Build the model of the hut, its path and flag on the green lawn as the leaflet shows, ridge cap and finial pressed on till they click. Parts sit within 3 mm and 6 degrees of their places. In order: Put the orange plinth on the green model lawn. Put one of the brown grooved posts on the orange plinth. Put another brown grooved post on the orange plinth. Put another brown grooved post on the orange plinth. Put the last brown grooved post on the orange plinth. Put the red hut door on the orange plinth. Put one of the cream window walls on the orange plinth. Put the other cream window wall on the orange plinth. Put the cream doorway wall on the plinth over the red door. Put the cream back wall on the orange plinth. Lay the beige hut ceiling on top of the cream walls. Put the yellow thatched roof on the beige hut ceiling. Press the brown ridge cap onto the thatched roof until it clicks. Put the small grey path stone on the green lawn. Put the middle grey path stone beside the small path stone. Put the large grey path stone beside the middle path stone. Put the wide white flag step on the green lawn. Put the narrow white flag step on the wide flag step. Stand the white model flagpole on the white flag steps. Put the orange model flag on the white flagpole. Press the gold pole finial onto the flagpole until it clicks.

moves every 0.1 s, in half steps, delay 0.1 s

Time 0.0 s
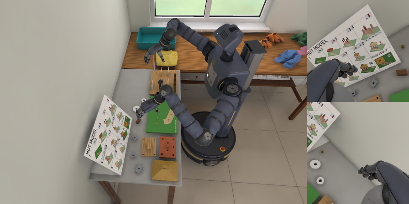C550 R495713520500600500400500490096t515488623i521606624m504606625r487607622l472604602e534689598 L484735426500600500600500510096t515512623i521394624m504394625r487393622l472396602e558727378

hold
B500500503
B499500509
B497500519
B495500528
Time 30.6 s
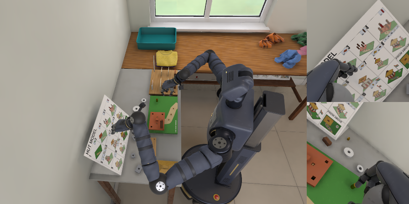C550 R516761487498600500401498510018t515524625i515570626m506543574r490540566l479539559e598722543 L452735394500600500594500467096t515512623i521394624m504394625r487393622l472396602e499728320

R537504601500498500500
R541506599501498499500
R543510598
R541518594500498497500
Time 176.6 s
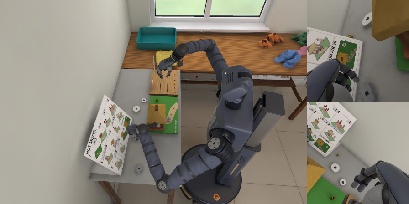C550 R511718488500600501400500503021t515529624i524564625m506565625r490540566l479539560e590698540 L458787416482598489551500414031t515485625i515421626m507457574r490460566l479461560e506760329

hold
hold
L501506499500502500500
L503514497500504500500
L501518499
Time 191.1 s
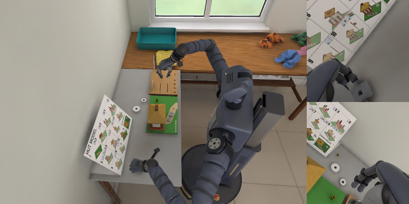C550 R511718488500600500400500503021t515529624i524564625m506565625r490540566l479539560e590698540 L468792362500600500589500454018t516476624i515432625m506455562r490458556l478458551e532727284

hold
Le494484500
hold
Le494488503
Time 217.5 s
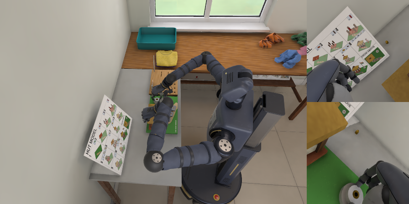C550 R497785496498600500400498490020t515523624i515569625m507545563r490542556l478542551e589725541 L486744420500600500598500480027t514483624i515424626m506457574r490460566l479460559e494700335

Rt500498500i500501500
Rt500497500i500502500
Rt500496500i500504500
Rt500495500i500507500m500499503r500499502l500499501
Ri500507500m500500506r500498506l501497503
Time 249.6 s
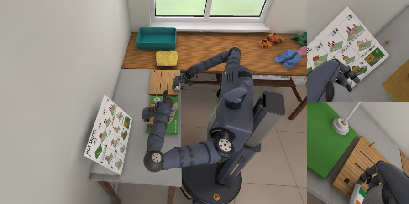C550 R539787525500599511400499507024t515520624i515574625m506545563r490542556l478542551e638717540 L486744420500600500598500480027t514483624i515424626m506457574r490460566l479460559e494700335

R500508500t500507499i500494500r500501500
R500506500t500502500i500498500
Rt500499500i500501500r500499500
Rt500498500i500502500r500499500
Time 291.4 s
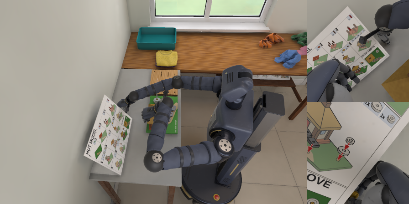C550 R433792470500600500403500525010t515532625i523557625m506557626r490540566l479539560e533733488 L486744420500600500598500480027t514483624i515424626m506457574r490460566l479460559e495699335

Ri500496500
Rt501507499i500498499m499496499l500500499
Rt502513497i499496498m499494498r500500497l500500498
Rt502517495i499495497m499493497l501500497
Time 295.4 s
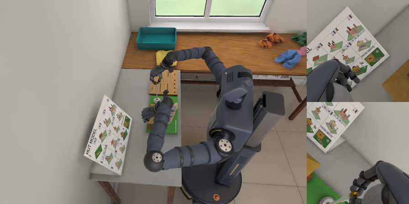C550 R497741497500600497400499491006t515534624i524555625m507555626r490543556l478542551e588714541 L486744420500600500598500480027t514483624i515424626m506457574r490460566l479460559e495699335

R500514500
R500510500
hold
hold
hold
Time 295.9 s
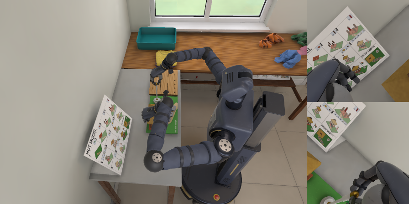C550 R497743497499600497400499491006t515534624i524555625m507555626r490543556l478542551e588715542 L486744420500600500598500480027t514483624i515424626m506457574r490460566l479460559e495699335

Rt503522492i498488496m499489494l500500501
R500504500t504527488i497486494m499487492
R500508500t504528488
R500512500i496486494m498486492l501500500
R501514501
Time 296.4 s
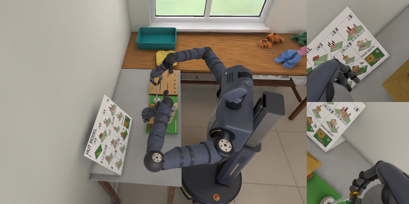C550 R497743497499600497400499491005t515535624i524555625m508555625r490543556l478542551e588715542 L486744420500600500598500480027t514483624i515424626m506457574r490460566l479460559e495699335

R501518501
hold
hold
R499514501t503525489i496486494m501488494
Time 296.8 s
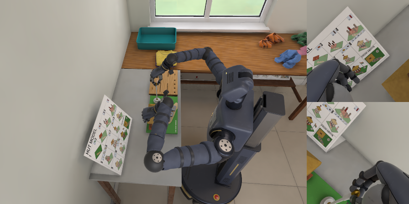C550 R497744497499600497400498491003t515537623i525555625m504554624r490543556l478542551e589716542 L486744420500600500598500480027t514483624i515424626m506457574r490460566l479460559e495699335

hold
R501506501
R501498501t501519493i497489496m500491496
R500496500t500507498i499496499m499497499
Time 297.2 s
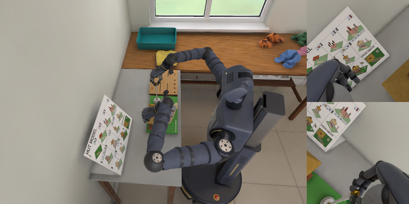C550 R497744497499600497400499491003t516537624i525555626m506554624r490543556l478542551e588716542 L486744420500600500598500480027t514483624i515424626m506457574r490460566l479460559e495699335

R500496500t500499500i500500499m499500500
R500492500t500498500i500501500m499502500
R500490500i499502499m500502499
R500492500i499501500
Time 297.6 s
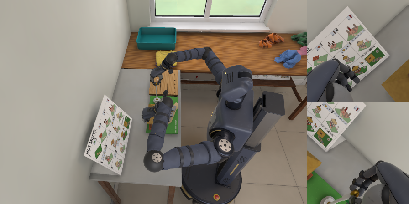C550 R497743497500600497400499491007t516534624i525557626m505556625r490543556l478542551e588715542 L485744420500600500598500480027t514483624i515424626m506457574r490460566l479460559e495699335

hold
hold
hold
R501506493500492500500
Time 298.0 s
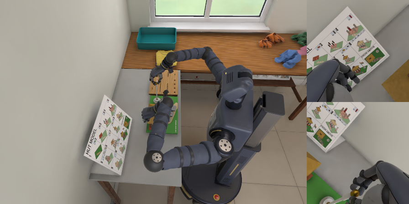C550 R497742497500600497400499491009t516534624i525559626m505557624r490543556l478542551e588715541 L485744420500600500598500480027t514483624i515424626m506457574r490460566l479460559e495699335

R503512486500484500500
R502510487t499500499i500499499e504496501
R500506492e500496500
Ri500499499
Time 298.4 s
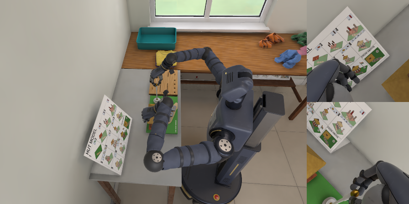C550 R497744495500600497401499484009t516534624i525559626m505557624r490543556l478542551e588715541 L485744420500600500598500480027t514483624i515424626m506457574r490460566l479460559e495699335

Rt499500501i499499500m501503501r500497510l501497508
R500500503t500503500i498497499m501500500
R500500506t501510498i498494499m501497499r500499505l500499504
R501500507t501508498i499496499r500500497l500500498
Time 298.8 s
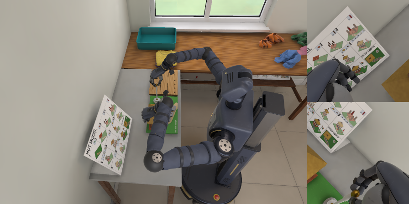C550 R497744495500600497401499484010t515533624i524558625m506558625r490540563l479539557e588715541 L486744420500600500598500480027t514483624i515424626m506457574r490460566l479460559e495699335

R501500507t501508498i499495499m500496499r500500497
Rt500506498r500500497l501501498
Rt500504499i500497499m500498499l500501499
Rt500501500i500499500m500499500r500501500l500500501
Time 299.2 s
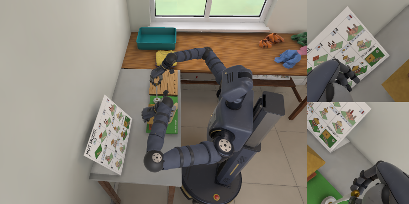C550 R497744496500600497401499484008t515534624i523557625m506557625r490541561l479540555e589715542 L486744420500600500598500480027t514483624i515424626m506457574r490460566l479460559e495699335

R500502500500498500500t500499500i500501500m500501500r500500501
Rt500498500i500503500m500503500
R500500500t500497500i500504500m500504500
Rt500496500i500505500m500505500
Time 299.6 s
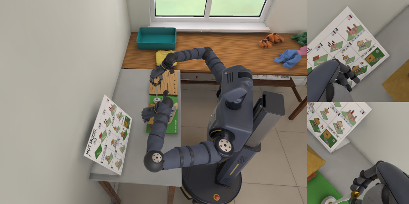C550 R497744496500600497401499483011t515533624i524558626m506558625r490541561l479540556e589715542 L486744420500600500598500480027t514483624i515424626m506457574r490460566l479460559e495699335

Ri500507500m500506500r500500502l500500501
Rt500497500l500500502
Rm500503501r500500502
Rr500500502l500500502
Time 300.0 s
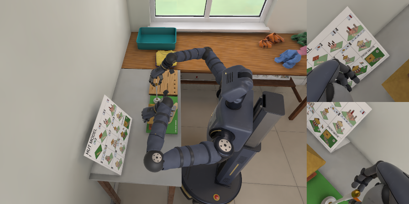C550 R497744496500600497401499483022t515528624i524566625m506565625r490541563l478540558e589715542 L486744420500600500598500480027t514483624i515424626m506457574r490460566l479460559e495699335

Rr500500502
hold
Rr500500501l501499501
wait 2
R499496499
R497492500t500503501i500495500m500495500
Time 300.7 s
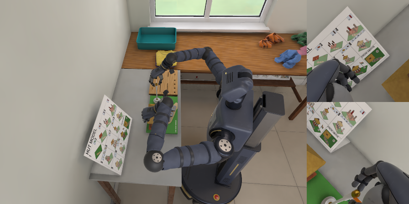C550 R497744496500600497401499483024t515528624i524566625m506566626r490540566l479539560e589715542 L486744420500600500598500480027t514483624i515424626m506457574r490460566l479460559e495699335

R497492500t500504501m500494500
Rt500505500i500494500m500494500
Rt500506500i500494500m500494500
Rt500506500i500494500m500494500
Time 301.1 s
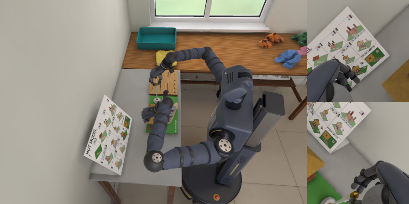C550 R497743496500600497401499483012t515533625i524560626m506559626r490540566l479539560e588715541 L485744420500600500598500480027t514483624i515424626m506457574r490460566l479460559e495699335

Rt500505500i500494500m500494500
Rt500500499i500494500m500499499
Rt500506498i499498499m500497498
Rt501511496i499498498m499495497r500500499l500501498
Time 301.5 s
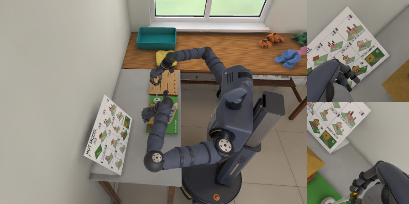C550 R497743496500600497401499483009t515532625i524555626m507557626r490540566l479539560e588715541 L486744420500600500598500480027t514483624i515424626m506457574r490460566l479460559e495699335

Rt501514496i499498498r500500497l501500497
R500500500500502500500t501511497
R501500496500510500500t500509498r500500497l500500497
R502500490500516500500i499496499m500494498r500500497
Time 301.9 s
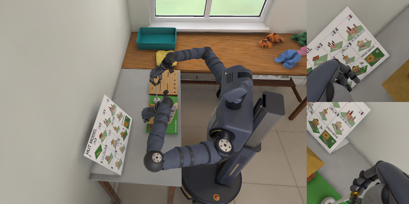C550 R497743496500600497401499487007t515535625i524556625m506557626r490540563l479539557e588715541 L486744420500600500598500480027t514483624i515424626m506457574r490460566l479460559e495699335

R500502492l500500498
R499502493500504500500r500500497l500501498
hold
hold
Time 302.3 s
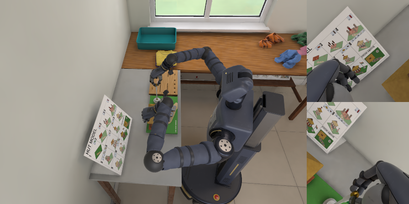C550 R497743494499600497400499492007t515534625i524555625m506557626r490540559l479540554e587714541 L486744420500600500598500480027t514483624i515424626m506457574r490460566l479460559e495699335

R501502501r499501499l500501498
R501502504
R501502507
R501502507t500511497r500501499
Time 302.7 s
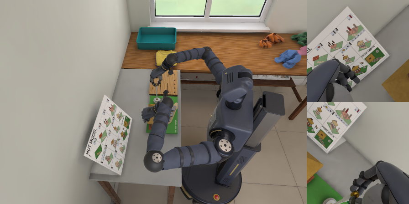C550 R497743495499600497400499492007t515534625i524555625m506557626r490541558l478541552e587715541 L486744420500600500598500480027t514483624i515424626m506457574r490460566l479460559e495699335

Rt500512496i499496498m500494497r500501498l500501499
R499502501t500509498i499497499m500495498r500501499
Rt500503499i500499499m500498499r500500501l501500500
Rt500499500i500501500m500501500r500499501l500499501
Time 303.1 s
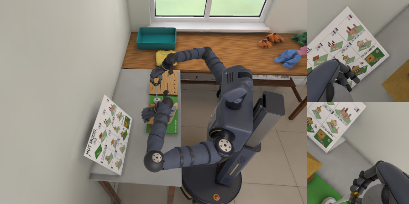C550 R497743496499600497400499492007t515535625i524556625m506557626r490542557l478542551e588715541 L486744420500600500598500480027t514483624i515424626m506457574r490460566l479460559e495699335

Rt500498500i500502500m500502500
Rt500497500i500504500m500503500
Rt500496500i500505500m500504500
Rt500493499i500509500m500508499r500500503l501499502
Rt500496499r500500504l501498503
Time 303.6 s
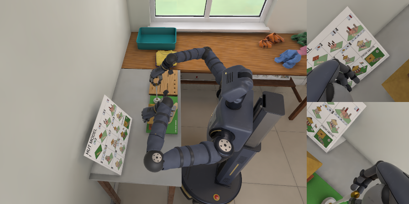C550 R497743496500600497400499492014t515531625i524559625m506561626r490541558l478541552e587715541 L485744420500600500598500480027t514483624i515424626m506457574r490460566l479460559e495699335

Rt500498500m500504500l501498503
Ri500501500r500500502l501498503
Rr500500502l500500502
Rr500500502l500500502
Rr500500502
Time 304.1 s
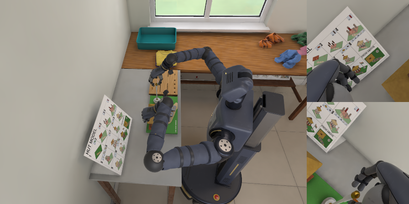C550 R497743496500600497400499492025t515527625i524566625m506567626r490541563l479538557e587715541 L485744420500600500598500480027t514483624i515424626m506457574r490460566l479460559e495699335

Rr500500502l501500502
hold
Rr500500502
R500498503l500501501
Rt500505500i500497501m500495500
R500498503t500506500i500496501m500494500
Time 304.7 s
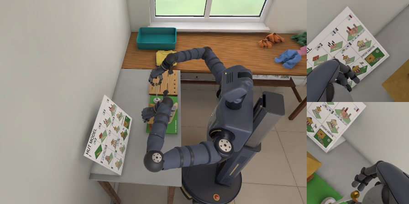C550 R497743496499600497400499492024t515527625i524566625m506567626r490541566l479539560e588715541 L485744420500600500598500480027t514483624i515424626m506457574r490460566l479460559e495699335

Rt500506500i500495500m500494500
R500498500t500506499i500492499m500494499
Rt500505500i500493500m500494500
Rt500505500i500494500m500495500
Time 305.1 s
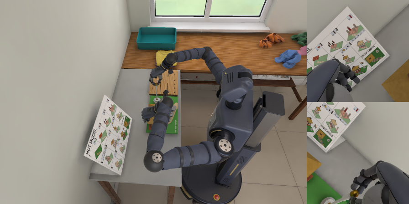C550 R497743496499600497400499492010t515534625i524559626m506559625r490541566l479539560e588715541 L486744420500600500598500480027t514483624i515424626m506457574r490460566l479460559e495699335

Rt500502499i499499499m500499499
Rt501507497i499498498m500499498r500500498l500500499
Rt501512496i499496498m500497498r500500497l500500497
Rt501511496m500496498l501500497
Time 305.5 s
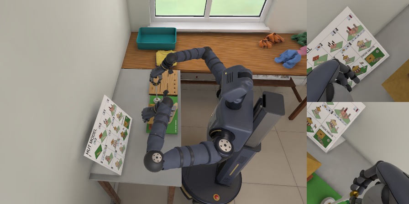C550 R497743496499600497400499492008t515535624i524558625m506558625r490541565l479539559e588715541 L485744420500600500598500480027t514483624i515424626m506457574r490460566l479460559e495699335

R500500500500498500500t501509497i499494498r500500497
R500500497500494500500m500495498r500500497l501501498
R501500496500490500500l500500498
R500500494500486500500r500500497l500500498
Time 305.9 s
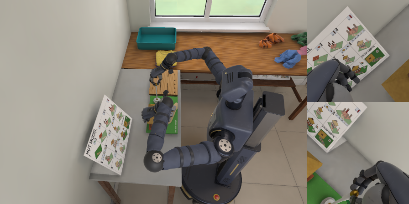C550 R497743496500600497401499487007t515536624i524558625m506557625r490541561l479540555e588715541 L485744420500600500598500480027t514483624i515424626m506457574r490460566l479460559e495699335

R500500494500486500500l500500498
R500500494
R500502494r500501497l500501498
hold
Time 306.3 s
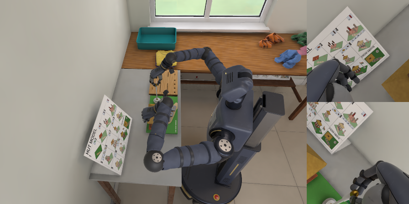C550 R497743495500600497402499481007t515536624i524558625m507557625r490541559l479540554e587715541 L485744420500600500598500480027t514483624i515424626m506457574r490460566l479460559e495699335

hold
R500500503r500501498l500501499
R500500506
R501500507
R503500506
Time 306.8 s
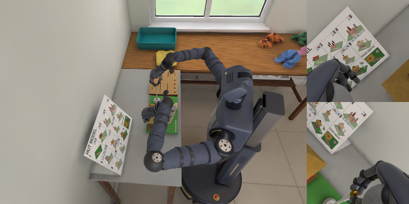C550 R497743495500600497402499481007t515536624i524558625m507557625r490542556l478541552e587715541 L486744420500600500598500480027t514483624i515424626m506457574r490460566l479460559e495699335

R501500504
Rt501507498i499496499m500497499r500501500
Rt500502500i500499500m500499500r500501500
Rt500499500i500501500m500501500r500499500
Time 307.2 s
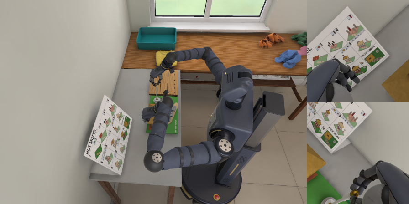C550 R497743496500600497402499481009t515534624i525558626m507558625r490543556l478542551e588715542 L486744420500600500598500480027t514483624i515424626m506457574r490460566l479460559e495699335

Rt500498500i500502500m500502500r500499500
Rt500497500i500504500m500503500
Rt500496500i500505500m500504500
Rt500495500i500506500m500507500r500500503l500499501
Rt500496500r500499504l501498505
Ri499502500r500499507
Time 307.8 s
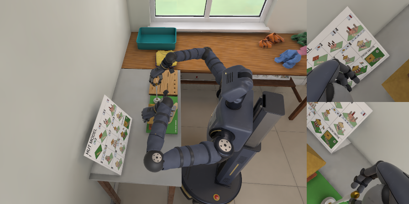C550 R497743496500600497402499481020t515529624i524565625m507564625r491542558l478541552e588715542 L485744420500600500598500480027t514483624i515424626m506457574r490460566l479460559e495699335

Rl500499503
Rr500499504l500500502
Rl500500502
Rr499500502
